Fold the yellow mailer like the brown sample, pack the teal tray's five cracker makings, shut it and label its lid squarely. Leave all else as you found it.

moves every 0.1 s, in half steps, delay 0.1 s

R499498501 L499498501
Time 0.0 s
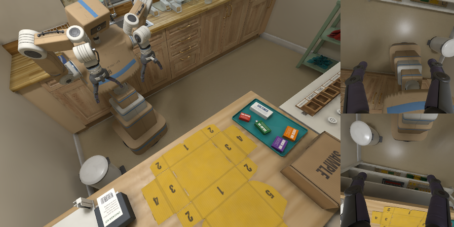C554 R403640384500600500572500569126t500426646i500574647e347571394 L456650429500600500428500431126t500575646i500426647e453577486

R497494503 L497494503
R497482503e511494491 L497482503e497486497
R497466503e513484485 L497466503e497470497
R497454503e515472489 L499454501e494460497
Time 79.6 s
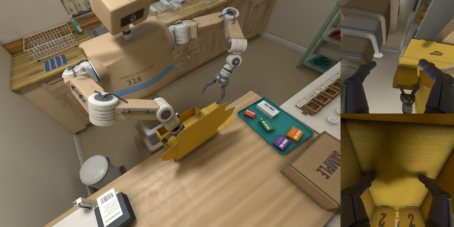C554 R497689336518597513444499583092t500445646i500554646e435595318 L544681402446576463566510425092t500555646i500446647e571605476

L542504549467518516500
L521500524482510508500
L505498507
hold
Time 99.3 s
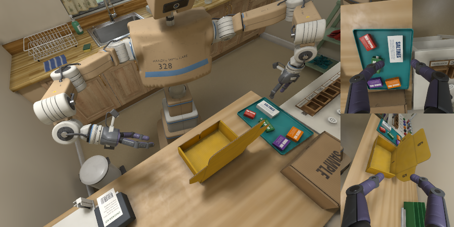C554 R469620300586550507542437434056t500463646i500536647e395588352 L621658377500600501586499552056t500537646i500465646e628579429

hold
hold
L493526502488500492500t500507500i500492500
L492556500475500486500
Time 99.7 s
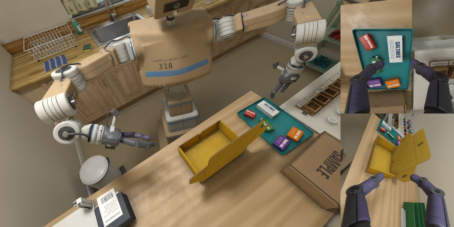C554 R469620300586550507542437434056t500463646i500536647e395588352 L621659377501600499586499552056t500537646i500464646e629581430

L489562501469500483500
L489552501474498484500
L490530502484498491500i500499500
L496508502
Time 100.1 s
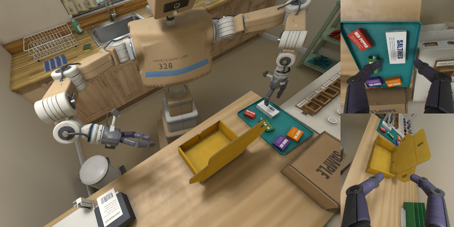C554 R469620300586550507542437434056t500463646i500536647e396588352 L619672377512597481585499552070t500544646i500457646e632589436

L499498501
hold
L499500501
L499522501
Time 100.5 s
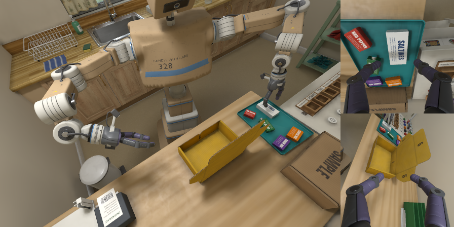C554 R469620300586550507542437434056t500463646i500536647e396588352 L619672376513597480585500552070t500544646i500457646e632590437

L499542501500502500500e504528490
L500548503e505536494
L499546504e502530491
L497540503
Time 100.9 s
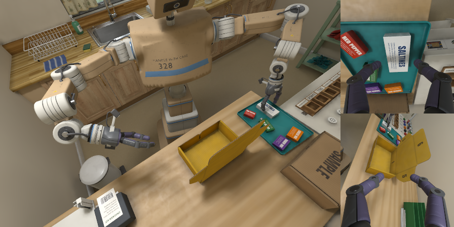C554 R469620300586550507542437434056t500463646i500536647e395588352 L619683377512597480586500552070t500544646i500457646e633596435

L499532501
L499518501
hold
hold
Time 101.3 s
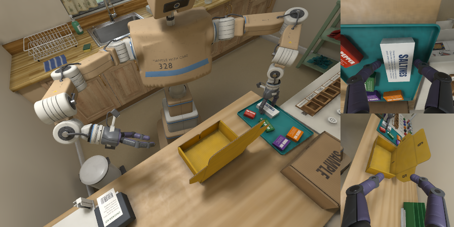C554 R469620300586550507542437434056t500463646i500536647e395588352 L619688376512597480586500552070t500544646i500457646e633598434

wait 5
Lt500495500i500505500
hold
Lt500495500i500505500
Lt500495500i500505500
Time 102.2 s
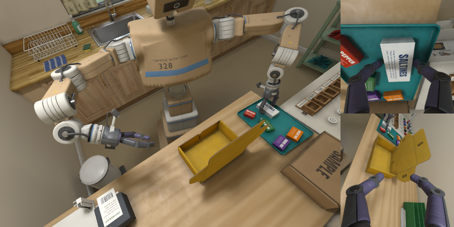C554 R469620300586550507542437434056t500463646i500536647e395588352 L619688376512597480586500552064t500540646i500460646e633598434

Lt500495500i500505500
Lt500495500i500505500
Lt500495500i500505500
Lt500495500i500505500
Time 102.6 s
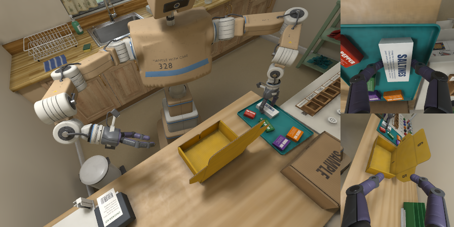C554 R469620300586550507542437434056t500463646i500536647e395588352 L619688376512597480586500552053t500535646i500465647e633598434

Lt500498499
Lt500494499i500510498
Lt500491498i500516497
Lt500490498
Lt500489498i500516497
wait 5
L499482501
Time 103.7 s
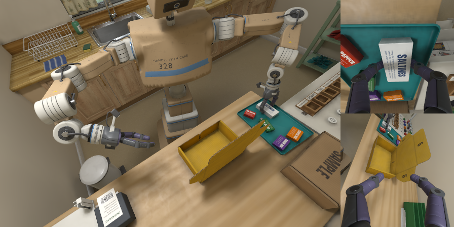C554 R469620300586550507542437434056t500463646i500536647e395588352 L619688376512597480586500552048t500533646i500468647e633598434

L499456501
L491436498
L482428490
L460434472
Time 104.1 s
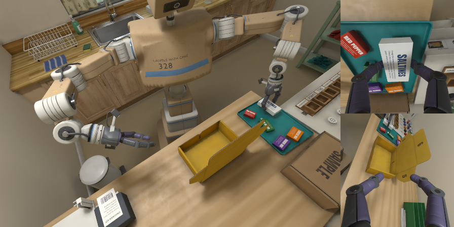C554 R469620300586550507542437434056t500463646i500536647e395588352 L618676375512597479586500552048t500533646i500468647e632594435

L429454450
L410470435500498500500e453450391
L401476430e437442387
L401478430e428452395
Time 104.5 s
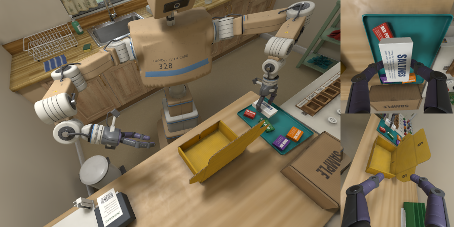C554 R469620300586550507542437434056t500463646i500536647e396588352 L603669364513597479585500552048t500533646i500468647e627586420

L400478432e424470402
L400480432e417478410
L403482432e405470420
L404482430e399474430
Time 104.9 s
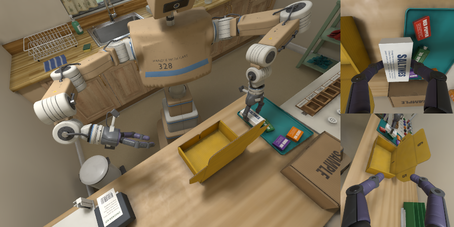C554 R469620300586550507542437434056t500463646i500536647e395588352 L581665348513597480585500553048t500533646i500468647e610578399

L404482430e397488438
L404488433
L403492432497498500500
L403496432
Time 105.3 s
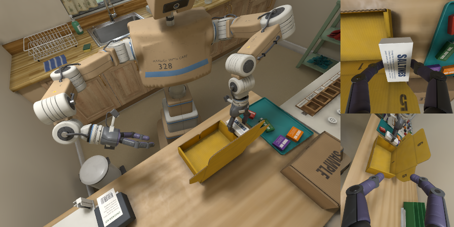C554 R469620300586550507542437434056t500463646i500536647e395588352 L560663332513597480585499553048t500533646i500468647e588574385

L406498431
L416498441
L437496454
L463496472
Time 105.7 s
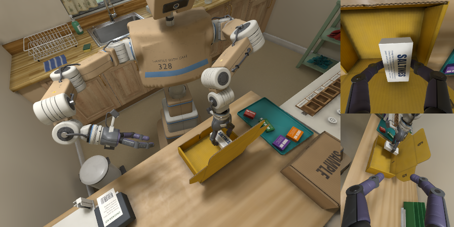C554 R468620300586550507542437434056t500463646i500536647e395588352 L540663318513597480584499554048t500533646i500468647e562580377

L485498489
L500498500
hold
hold
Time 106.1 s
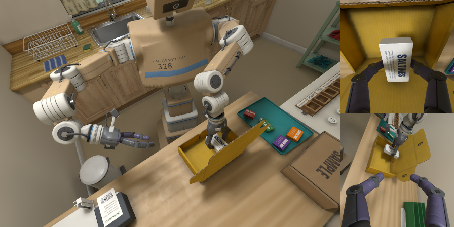C554 R469620300586550507542437434056t500463646i500536647e395588352 L536663315513597479585500553048t500533646i500468647e553583377

hold
hold
L506498508
hold
hold
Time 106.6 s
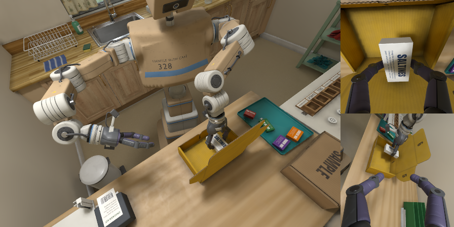C554 R469620300586550507542437434056t500463646i500536647e395588352 L537663315513597479585500553048t500533646i500468647e554582377

hold
L503520505
L503544505
L504556504
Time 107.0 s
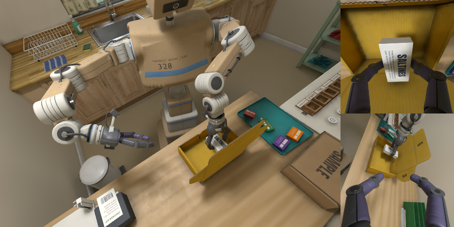C554 R469620300586550507542437434056t500463646i500536647e395588352 L537667316513597479584500554048t500533646i500468647e554585376

L503558503
L502554504
L502552504
L503544505
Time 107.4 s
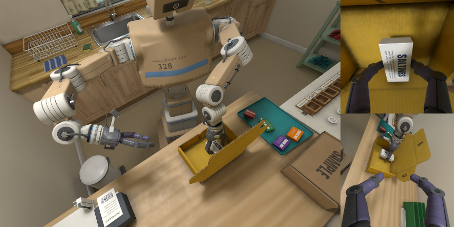C554 R469620300586550507542437434056t500463646i500536647e395588352 L537680315513597479584500554048t500533646i500468647e554593374

L502538504
L502528504
L502518504
L502508504
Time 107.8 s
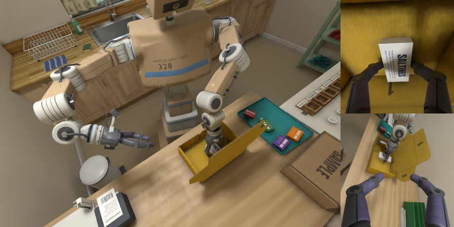C554 R469620300586550507542437434056t500463646i500536647e395588352 L537687315513597479584500554048t500533646i500468647e554598374

hold
hold
hold
Lt500495499i500508499
Lt500501500i500501500
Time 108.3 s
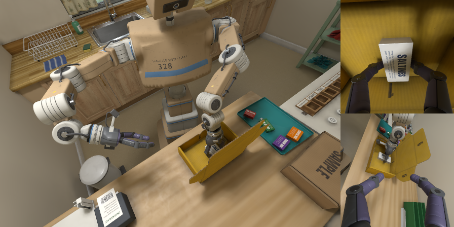C554 R469620300586550507542437434056t500463646i500536647e395588352 L537688315513597479584500553048t500533646i500468647e554599374

Lt500502500i500498500
Lt500504500i500496500
Lt500505500i500494500
hold
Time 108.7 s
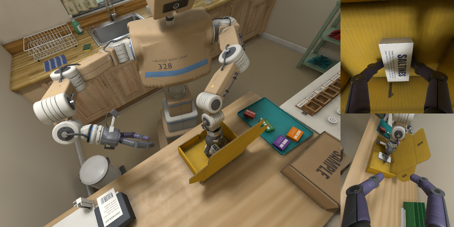C554 R469620300586550507542437434056t500463646i500536647e395588352 L537688315513597479584500553055t500536646i500465647e554599374

Li500497500
hold
hold
hold
L503482505
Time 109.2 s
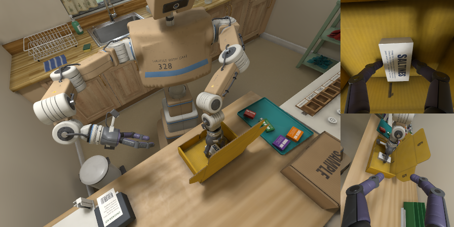C554 R469620300586550507542437434056t500463646i500536647e395588352 L537688315513597479584500553062t500539646i500461647e554599374

L503452505
L502424504
L502410507
L510410509
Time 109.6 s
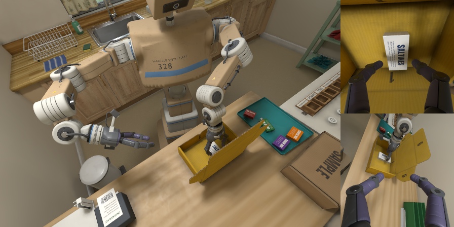C554 R469620300586550507542437434056t500463646i500536647e395588352 L537676315513597479585500553062t500539646i500461647e555593374

L526416516503502500500
L554440530503506500500
L587472546500510500500
L611494556500514500500e628476529
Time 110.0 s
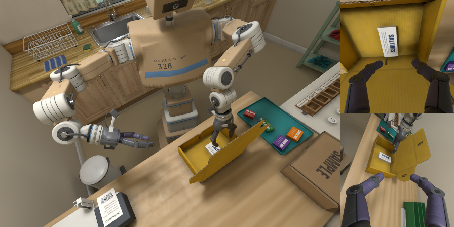C554 R468620300586550507542437434056t500463646i500536647e395588352 L545661319513597479586500551062t500539646i500461647e563581377

L616500559501514501500e623482540
L615504560501514501500
L611510559503514500500
L611518559503514500500
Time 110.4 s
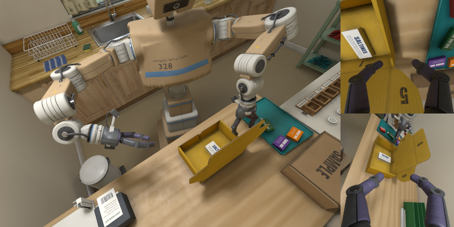C554 R469620300586550507542437434056t500463646i500536647e395588352 L573662333509597477592500540062t500539646i500461647e598577389

L612526558500514500500
L615530558500514500500e583522569
L611530556501514499500e570522571
L598526550501512499500e557524565
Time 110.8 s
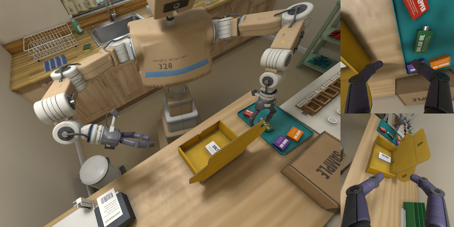C554 R469620300586550507542437434056t500463646i500536647e395588352 L598669345507597477596500529062t500539646i500461647e617581406

L574520540500508500500e541528550
L547512526500506500500
L519504512
hold
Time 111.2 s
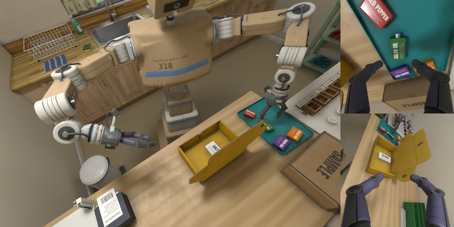C554 R469620300586550507542437434056t500463646i500536647e395588352 L609673351505597476597501525062t500539646i500461647e624586414

hold
hold
hold
hold
L497496500
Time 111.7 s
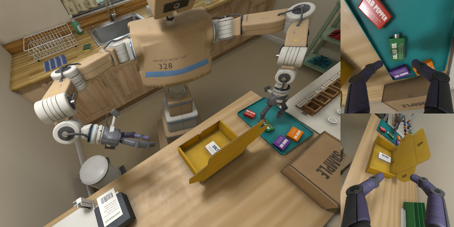C554 R469620300586550507542437434056t500463646i500536647e395588352 L609672351506597477597500525062t500539646i500461647e624586414

L496496499
hold
hold
hold
L500522503t500498500i500503500e499522489
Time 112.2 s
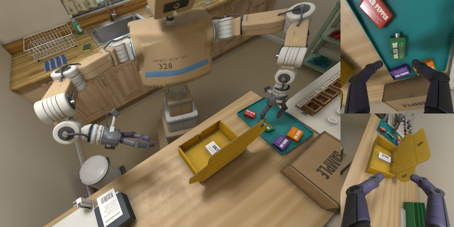C554 R469620300586550507542437434056t500463646i500536647e395588352 L609672350506597477597500525062t500539646i500461647e624585414

L500546503t500494499i500509499e501538484
L499550501499498499500t500497500i500504500e501536487
L499544501i500499500
L497540503t500502500i500497500
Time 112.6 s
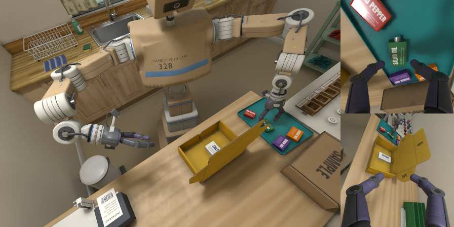C554 R469620300586550507542437434056t500463646i500536647e395588352 L609680350506597477597500525052t500535646i500467646e624591412

L500534503t500501500
L500518503
hold
hold
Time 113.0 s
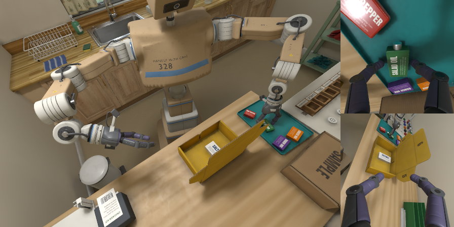C554 R469620300586550507542437434056t500463646i500536647e395588352 L609688350506597476597500526057t500537646i500464647e624595411

Lt500495500i500505500
L499498501
Lt500495500i500505500
Lt500495500i500505500
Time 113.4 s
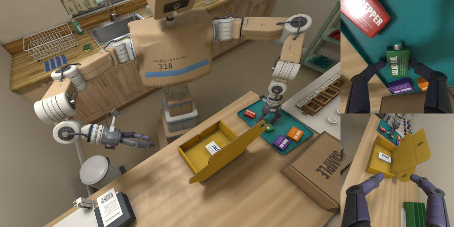C554 R469620300586550507542437434056t500463646i500536647e395588352 L609688350506597476597500526048t500532646i500468647e624595411

Lt500495500i500505500
Lt500495500i500505500
Lt500495500i500505500
Lt500499500i500502500
Lt500496499i500508498
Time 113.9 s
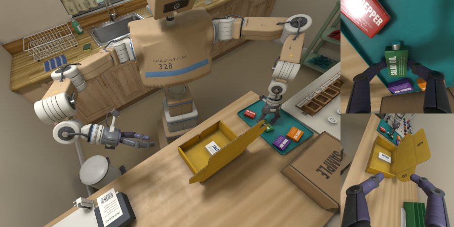C554 R469620300586550507542437434056t500463646i500536647e395588352 L609688350506597476597500526039t500528646i500473647e624595411

Lt500492497i500514496
Lt500490497i500515495
Lt500489497i500515496
Li500515496
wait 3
L499492501
L499468501
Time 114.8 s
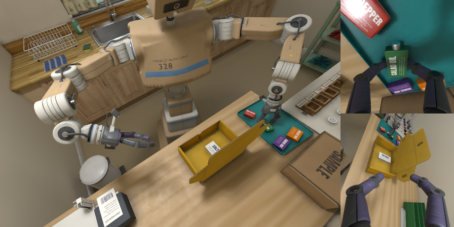C554 R469620300586550507542437434056t500463646i500536647e395588352 L609688350506597476597500526037t500527646i500473646e624595411

L496442502
L486428498
L467424489501496501500
L433438472501492501500e459460450
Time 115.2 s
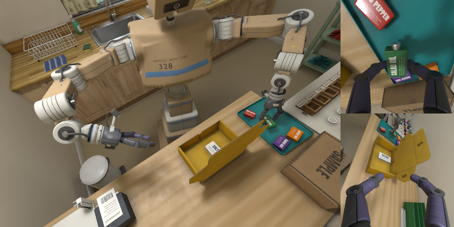C554 R469620300586550507542437434056t500463646i500536647e395588352 L607676349506597476597500526037t500527646i500473646e624591412

L406454458501488499500e436464421
L391464451501486499500e422470414
L385470451500486500500e411474417
L384474452500486500500e398470425
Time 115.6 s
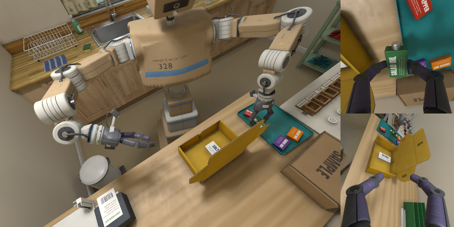C554 R469620300586550507542437434056t500463646i500536647e395588352 L584666338509597478593499536037t500527646i500473646e608581395

L385478451499486501500e390478431
L388484451499486501500e386492438
L388490451499486501500e375494447
L387494449499488501500e366502455
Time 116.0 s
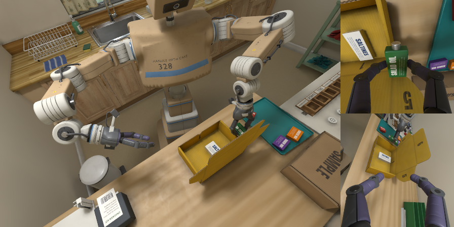C554 R469620300586550507542437434056t500463646i500536647e395588352 L562663329511597479589500545037t500527646i500473646e590578384

L390494452497488500500
L412496464497490500500
L435498474497492500500
L468498488
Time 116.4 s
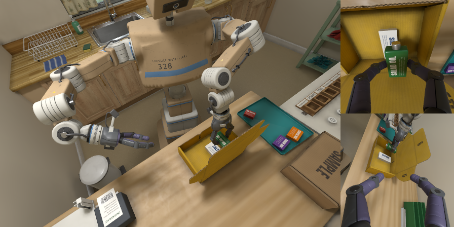C554 R468620300586550507542437434056t500463646i500536647e395588352 L540663319513597480585500553037t500527646i500473646e562580377

L491498498
L503496503
hold
hold
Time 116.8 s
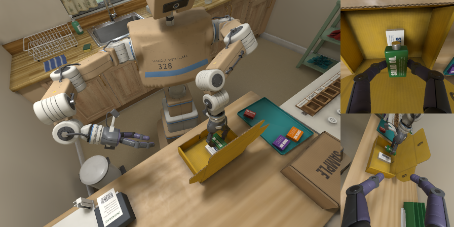C554 R469620300586550507542437434056t500463646i500536647e395588352 L537663317513597479585500553037t500527646i500473646e556582377

hold
L506498505
hold
L506498505
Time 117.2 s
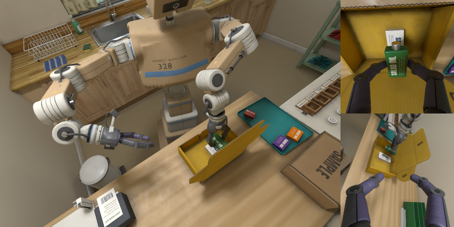C554 R469620300586550507542437434056t500463646i500536647e395588352 L538663317513597479585500553037t500527646i500473646e557581377

L503498505
hold
hold
L506512503
L508528500
